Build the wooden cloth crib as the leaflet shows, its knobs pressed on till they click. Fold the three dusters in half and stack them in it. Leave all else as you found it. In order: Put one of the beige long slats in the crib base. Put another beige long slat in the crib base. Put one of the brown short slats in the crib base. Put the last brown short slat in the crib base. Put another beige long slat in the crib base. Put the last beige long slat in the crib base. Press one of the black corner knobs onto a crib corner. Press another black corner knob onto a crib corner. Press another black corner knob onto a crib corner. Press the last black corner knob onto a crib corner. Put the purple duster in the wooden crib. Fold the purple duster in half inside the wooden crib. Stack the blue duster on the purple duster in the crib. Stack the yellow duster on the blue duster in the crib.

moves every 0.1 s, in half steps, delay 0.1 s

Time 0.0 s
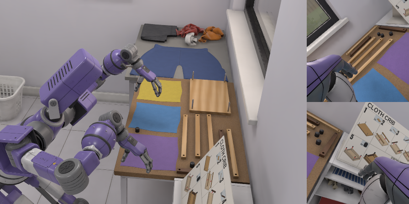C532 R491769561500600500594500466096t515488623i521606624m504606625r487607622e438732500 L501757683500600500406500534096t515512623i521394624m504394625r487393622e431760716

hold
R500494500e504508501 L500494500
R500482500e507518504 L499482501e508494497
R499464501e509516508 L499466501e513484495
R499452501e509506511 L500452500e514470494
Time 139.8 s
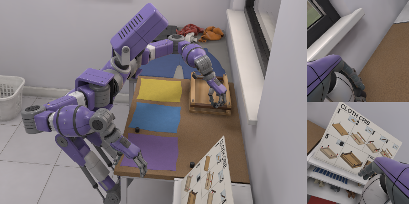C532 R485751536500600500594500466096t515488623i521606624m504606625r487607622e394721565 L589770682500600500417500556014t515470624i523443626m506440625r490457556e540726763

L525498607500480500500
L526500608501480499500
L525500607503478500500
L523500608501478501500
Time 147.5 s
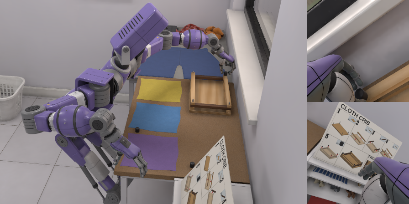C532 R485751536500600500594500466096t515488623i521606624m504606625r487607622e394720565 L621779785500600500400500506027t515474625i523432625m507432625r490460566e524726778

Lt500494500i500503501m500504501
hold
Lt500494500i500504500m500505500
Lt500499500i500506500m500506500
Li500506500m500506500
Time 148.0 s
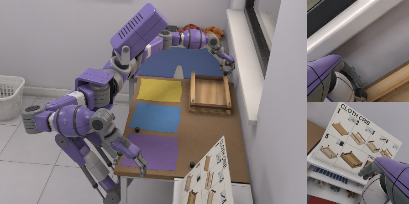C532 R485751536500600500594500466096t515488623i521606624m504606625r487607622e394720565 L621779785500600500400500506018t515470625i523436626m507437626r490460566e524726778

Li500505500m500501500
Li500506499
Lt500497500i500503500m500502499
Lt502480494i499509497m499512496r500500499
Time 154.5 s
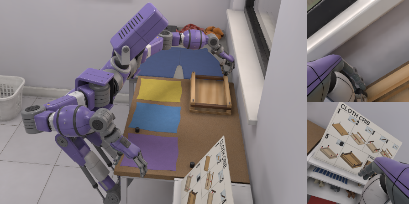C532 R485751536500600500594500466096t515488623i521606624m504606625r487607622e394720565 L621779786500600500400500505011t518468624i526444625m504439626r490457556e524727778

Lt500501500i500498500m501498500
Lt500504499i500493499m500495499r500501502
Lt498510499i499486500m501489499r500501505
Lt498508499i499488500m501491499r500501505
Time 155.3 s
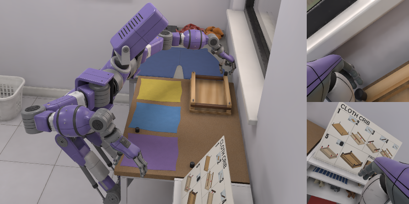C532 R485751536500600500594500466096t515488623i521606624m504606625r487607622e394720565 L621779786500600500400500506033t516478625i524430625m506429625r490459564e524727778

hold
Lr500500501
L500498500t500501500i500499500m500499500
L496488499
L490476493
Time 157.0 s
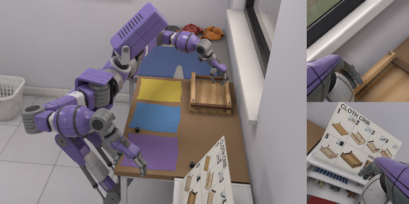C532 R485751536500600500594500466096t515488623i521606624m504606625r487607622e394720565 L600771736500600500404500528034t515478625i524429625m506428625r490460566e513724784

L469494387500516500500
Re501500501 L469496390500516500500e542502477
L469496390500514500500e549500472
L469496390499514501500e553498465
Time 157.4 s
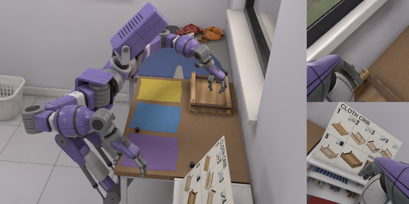C532 R485751536500600500594500466096t515488623i521606624m504606625r487607622e394720565 L593770713500600500407500537034t515478625i524429625m506428625r490460566e520725780

L469502387499516501500
L472504387500518500500
L474510389500518500500
L472514387500520500500e562508438
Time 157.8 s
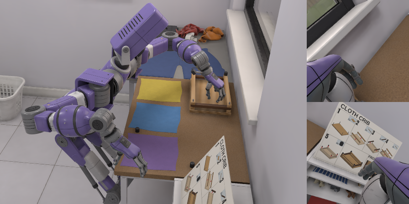C532 R485751536500600500594500466096t515488623i521606624m504606625r487607622e394721565 L588770690500600501412500548034t515478625i524429625m506428625r490460566e532725772

L474516389499520501500e558504437
L475514390500520500500e557504430
L474514389499518499500e554508421
L472516387499520499500e551510413
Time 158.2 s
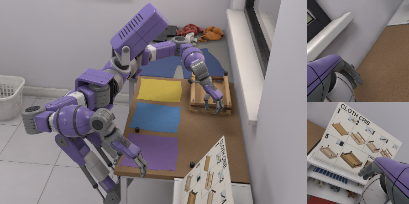C532 R485751536500600500594500466096t515488623i521606624m504606625r487607622e394721565 L582773668500600501420499559034t515478625i524429625m506428625r490460566e544727758

L472516387499520501500e545510413
L475514390499520501500e539510407
L475514390500518500500e533508405
L474516389499518499500
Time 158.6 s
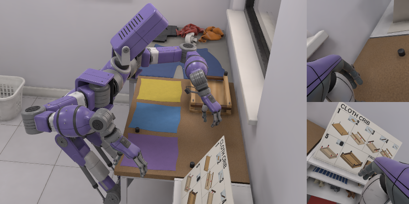C532 R485751536500600500594500466096t515488623i521606624m504606625r487607622e394721565 L577776645499600500429499570034t515478625i524429625m506428625r490460566e554729740

L474514389499520499500
L474516392499520499500
L475524393500516500500e506512401
L477534397500512500500e499516405
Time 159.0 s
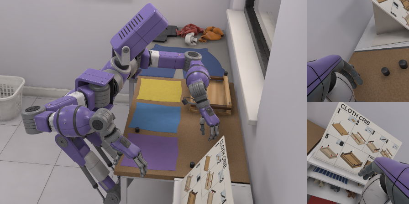C532 R485751536500600500594500466096t515488623i521606624m504606625r487607622e394721565 L571780622500600500439499579034t515478625i524429625m506428625r490460566e558731719

L480536411499508499500e494520417
L483536431499506499500e490524435
L488530447e490518449
L494522463e492512465
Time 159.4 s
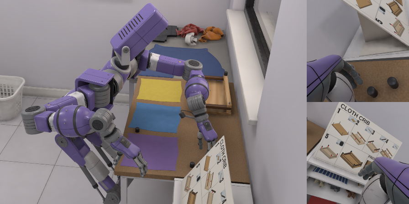C532 R485751536500600500594500466096t515488623i521606624m504606625r487607622e394721565 L567787605500600501443499582034t515478625i524429625m506428625r490460566e558735702

L495514479
L498504493
hold
hold
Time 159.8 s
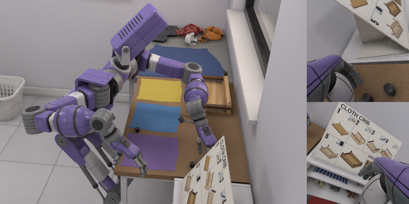C532 R485751536500600500594500466096t515488623i521606624m504606625r487607622e394721565 L567789601500600500443500582034t515478625i524429625m506428625r490460566e556737697

hold
L500504500
L499510501500502500500
L499518501
L499522501
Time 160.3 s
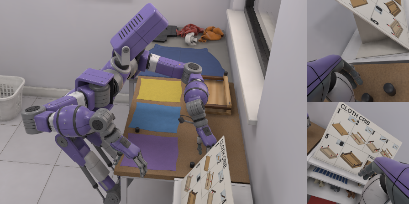C532 R485751536500600500594500466096t515488623i521606624m504606625r487607622e394721565 L567790601500600500444500583034t515478625i524429625m506428625r490460566e556737697

L497524500
L497522500
L497518500499502501500
L499514501
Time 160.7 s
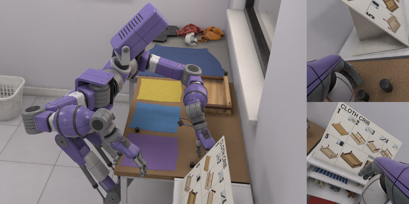C532 R485751536500600500594500466096t515488623i521606624m504606625r487607622e394721565 L566795601500600500444500583034t515478625i524429625m506428625r490460566e556740697

hold
hold
hold
Lt500494500i500505500m500505500
hold
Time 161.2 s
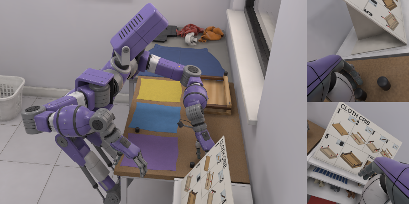C532 R485751536500600500594500466096t515488623i521606624m504606625r487607622e394721565 L566796601499600500445500583034t515478625i524429625m506428625r490460566e556741697

Lt500494500i500505500m500505500
Lt500494500i500505500m500505500
Lt500495500i500505500m500505500
Lt500495500i500505500m500505500
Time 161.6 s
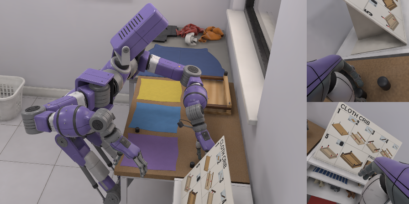C532 R485751536500600500594500466096t515488623i521606624m504606625r487607622e394721565 L566796601499600500445500583021t515471625i524435625m506434626r490460566e556741697

Li500505500m500506500
Lt500500499i500505500m500500499
Li500506500
Lt500492498i499502499m500504498
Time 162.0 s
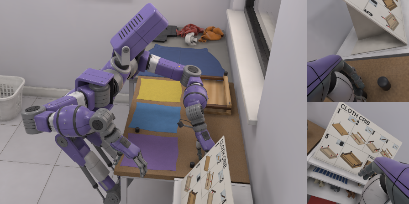C532 R485751536500600500594500466096t515488623i521606624m504606625r487607622e394721565 L566796601499600500445500583015t515469625i524440626m506438626r490460566e556741697

Lt501484496i499503498m500508498r500500497
Lm500507498
Lt502485496i499505498m500507498r500500497
Li498506498m500508497r500500497
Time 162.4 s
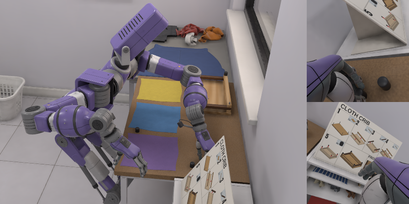C532 R485751536500600500594500466096t515488623i521606624m504606625r487607622e394721565 L566796601499600500445500583013t515467624i524441625m506438626r490460564e556741697

Lt501485496r500500497
Li499507498m500509497
Lt501485495i499507498r500500497
hold
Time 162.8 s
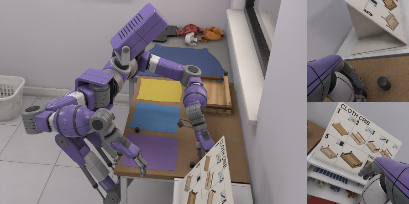C532 R485751536500600500594500466096t515488623i521606624m504606625r487607622e394721565 L566796601499600500445500583013t515467625i524441625m506438626r490460560e556741697

Lt501484495m499509496r500499497
hold
Lr500499498
L500494500r500499499
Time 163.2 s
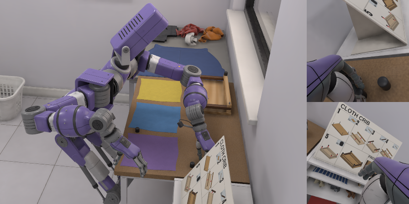C532 R485751536500600500594500466096t515488623i521606624m504606625r487607622e394721565 L566796601499600500445500583012t515467625i524441625m506438625r490459557e556741697

L501480501500498500500
L503460506501496499500
L506444511501494499500m500509496r500499499e507466507
L511442529501490499500e510462524
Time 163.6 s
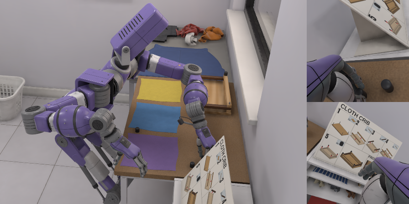C532 R485751536500600500594500466096t515488623i521606624m504606625r487607622e394721565 L566791602500600500443500582012t515467625i524441625m506438625r490458556e556739698

L522450555500482500500e512466548
L533462579500476500500
L539470593500474500500
L540474600500474500500t501483494i499507497m500510496
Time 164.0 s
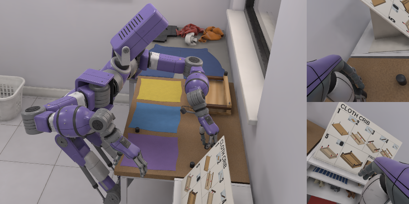C532 R485751536500600500594500466096t515488623i521606624m504606625r487607622e394721565 L571781614501600500433500574012t515467625i524441625m506438625r490457556e558733706

L542478601501474501500t501481493i498508497m500511495
L540478600501474501500t501480493e493482582
L539478598500474500500e489480578
L540478600500474500500e485482577
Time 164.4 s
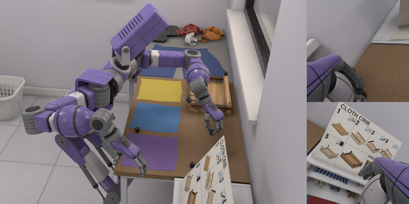C532 R485751536500600500594500466096t515488623i521606624m504606625r487607622e394721565 L579777634500600500420500561012t515467625i523441625m506438625r490457556e558730724

L543480600500472500500
L543486600501474501500
L542492598501476501500
L544496598500476500500
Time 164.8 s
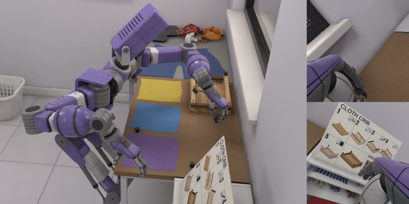C532 R485751536500600500594500466096t515488623i521606624m504606625r487607622e394721565 L588773655500600500410500545012t515467625i523441625m506438625r490457556e554728739

L544500598501476499500e469496564
L546504599501476499500e469490559
L547504598500478500500
L547508601501476501500
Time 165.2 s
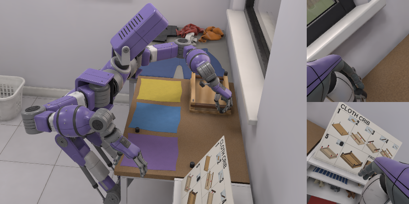C532 R485751536500600500594500466096t515488623i521606624m504606625r487607622e394721565 L597773675501600500404501529012t515467625i523441625m506438625r490457556e548727753

L547506601501476501500
L543506591501478499500
L538504578501482499500
L530504562500486500500
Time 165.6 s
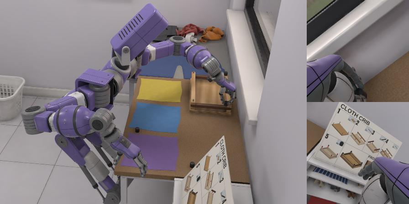C532 R485751536500600500594500466096t515488623i521606624m504606625r487607622e394721565 L606774694500600500401500514012t515467625i523441625m506438625r490457556e542728762

L524504548500490500500
L515502531500492500500
hold
L500500503
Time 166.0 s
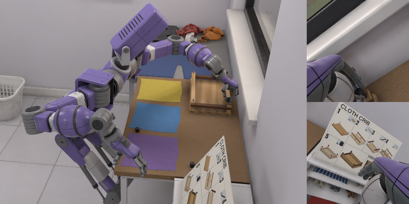C532 R485751536500600500594500466096t515488623i521606624m504606625r487607622e394721565 L610775703500600500400500507012t515467625i523441625m506438625r490457556e539728765

hold
L500500500t500481494i499507498m500512495
L501500499
L506500500501500499500
L508500500504500498500
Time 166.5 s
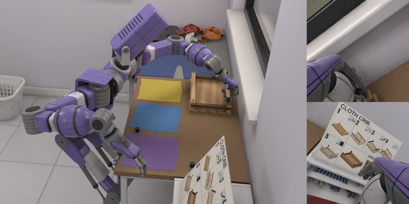C532 R485751536500600500594500466096t515488623i521606624m504606625r487607622e394721565 L610775703500600500400500507012t515467625i524441625m506438625r490457556e539728765

L510502501e506490494
L508502500503500500500e506490494
L506502500503500500500e503496497
L503502500e501502499
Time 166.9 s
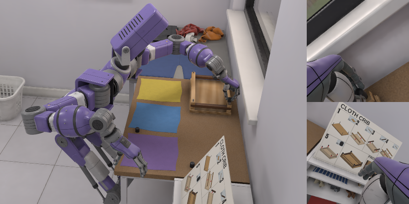C532 R485751536500600500594500466096t515488623i521606624m504606625r487607622e394721565 L612775703501600502400501507012t515467625i524441625m507438625r490457556e540727764

L503502500
L501504501t502481494m499513494
L500506500
L500506500
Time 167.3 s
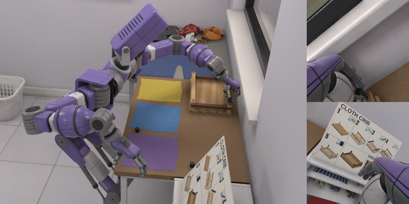C532 R485751536500600500594500466096t515488623i521606624m504606625r487607622e394721565 L613776703501600503400500507012t515467625i524441625m507438625r490457556e540727763

L500506500
L500508500
L500508500
L500508500
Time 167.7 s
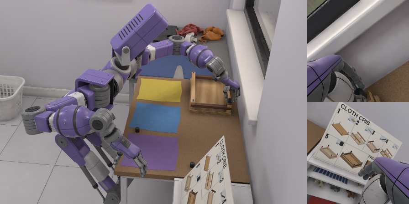C532 R485751536500600500594500466096t515488623i521606624m504606625r487607622e394721565 L613777703501600503400500507012t515467625i524441625m506439625r490457556e540728763

L500508500
hold
hold
L500500500
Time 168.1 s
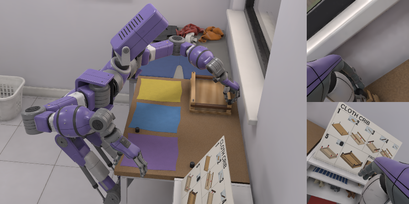C532 R485751536500600500594500466096t515488623i521606624m504606625r487607622e394721565 L613779703501600503400500507012t515467625i524441625m506439625r490457556e540728763

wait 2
Lt503470487i498512495m499518490r500500501
Lt505457476i496519491m498524485
L500502500t506456475i496520491m498525485
Lm498526485
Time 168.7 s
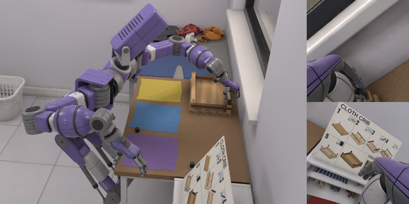C532 R485751536500600500594500466096t515488623i521606624m504606625r487607622e394721565 L613779703501600503400500507011t515466625i523442625m507438625r490457556e540728763

L500502500t506456475m498526484r500500499
L500502500
L500506500
L500512500
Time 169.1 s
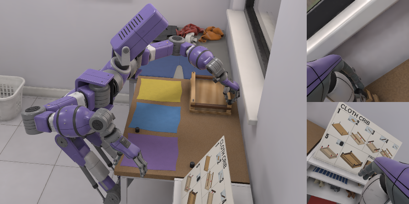C532 R485751536500600500594500466096t515488623i521606624m504606625r487607622e394721565 L612779703501600503400500507010t515466624i523442625m505439625r490457556e540728763

L500516500
L501520501
L501524501
L501526501
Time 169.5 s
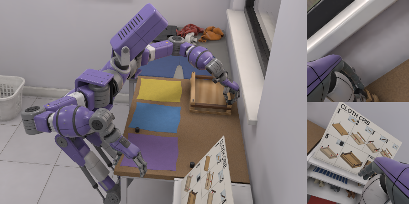C532 R485751536500600500594500466096t515488623i521606624m504606625r487607622e394721565 L613779703502600503400501507010t515466624i523442625m505439625r490457556e540729763

L501530501t506455474i497521490m499523489
L501534501
hold
hold
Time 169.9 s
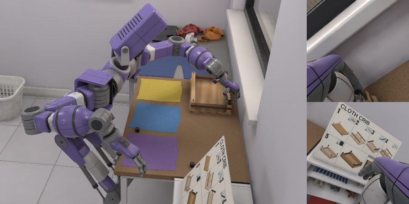C532 R484751536500600500594500466096t515488623i521606624m504606625r487607622e394721565 L613779702503600503400502507011t513467625i518442624m507440624r490457556e541729763

hold
L500528508
L500520508
L499514507
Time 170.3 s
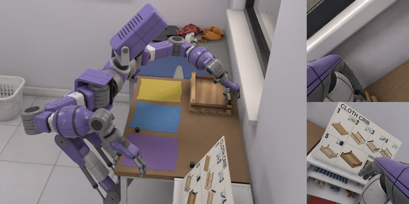C532 R485751535500600500594500466096t515488623i521606624m504606625r487607622e394721565 L613779702502600503400502507011t513467625i518442624m508439624r490457556e541729763

L499508507
L499504507
L499498507
L499496507
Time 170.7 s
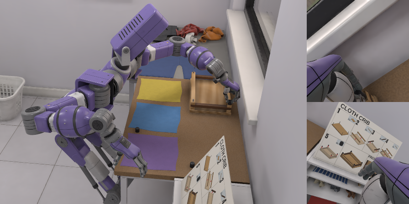C532 R485751536500600500594500466096t515488623i521606624m504606625r487607622e394721565 L613779702501600503400501507011t514467625i518442625m508439624r490457556e541729763

L500494506
L500492506
hold
hold
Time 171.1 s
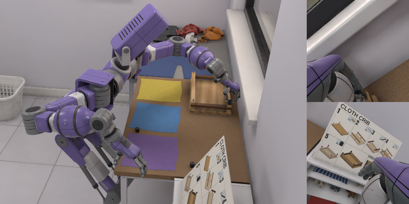C532 R485751536500600500594500466096t515488623i521606624m504606625r487607622e394721565 L613779703500600503400500507011t514467625i518442625m508439625r490457556e541729763

L499494504
hold
L497498506
L499500507t504464483i502518492m498517492
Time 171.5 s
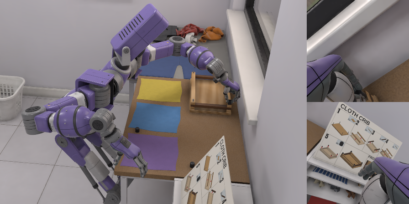C532 R485751536500600500594500466096t515488623i521606624m504606625r487607622e394721565 L613779703500600503400500507011t515467625i518442625m508439625r490457556e541729763

Lt501487496i501506498m499506498
Lt500501500i499499500m499500500
Lt499501500m499499500
Lt499502500i498499500m500499500
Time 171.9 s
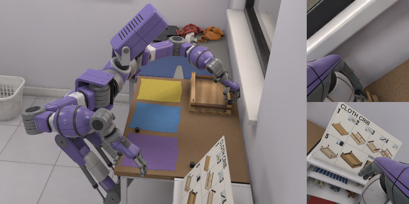C532 R485751536500600500594500466096t515488623i521606624m504606625r487607622e394721565 L613779703501600503400500507015t516469625i519440625m507438625r490457556e541729763

Lt499502500i499498500m501499500
Lt499506499i499494499m500495499r500501502
Lt499510499i501487500m500492500r500501505
Lt500507499i503490500m499494500r500501505
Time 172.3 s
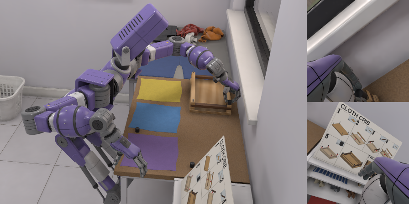C532 R485751536500600500594500466096t515488623i521606624m504606625r487607622e394721565 L613779704501600503400500507022t515473625i518437625m507434625r490458556e540729763

Lt500503500i503494501r500501505
Li502499500m499501500r500501505
Lt500499500i503501500r500501505
hold
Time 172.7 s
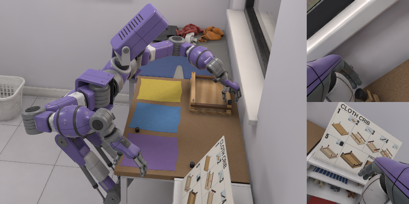C532 R485751536500600500594500466096t515488623i521606624m504606625r487607622e394721565 L613779704501600503400500507034t515478624i521429625m506429625r490459563e540729763

hold
L497488497i500499500m500499500
L491476492500502500500i500499500
L477474475497510500500
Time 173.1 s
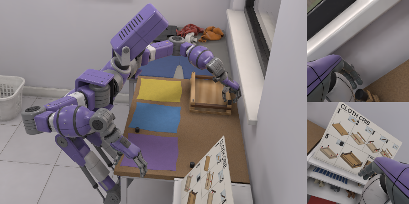C532 R485751536500600500594500466096t515488623i521606624m504606625r487607622e394721565 L612777703501600503400501507033t515477624i524429625m506429625r490460566e540728763

L461482454497518500500
L445486430496524502500
L436490414496528502500e512496484
L437498407497528503500e519494477
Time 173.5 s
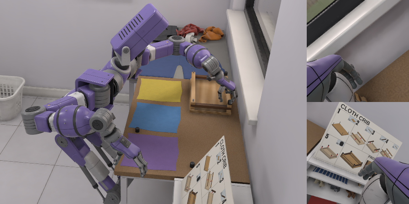C532 R485751536500600500594500466096t515488623i521606624m504606625r487607622e394721565 L604774693501600501402501520033t515477624i524429625m506429625r490460566e541728763

L440504404499528501500e528500463
L441510399500526500500e533502454
L444510396500526500500
L446512398500526500500
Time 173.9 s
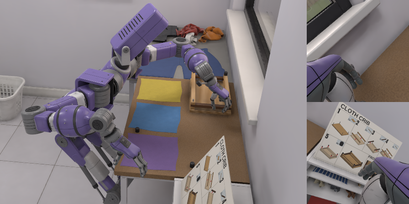C532 R485751536500600500594500466096t515488623i521606624m504606625r487607622e394721565 L591775673501600500408501538033t515477624i524429625m506429625r490460566e546727756

L444512399499526501500
L444512399499526501500
L444512396500526500500e531506422
L447512399500524500500e527504420
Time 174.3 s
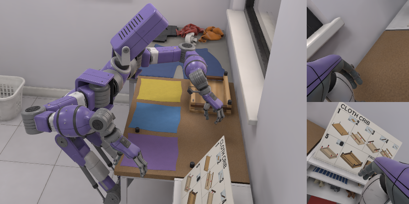C532 R485751536500600500594500466096t515488623i521606624m504606625r487607622e394721565 L580777652500600500416500554033t515477624i524429625m506429625r490460566e553730743

L446510398500524500500e524506417
L446512401499526501500e518510415
L446512401500526500500e512512415
L447512399499526499500e508508411
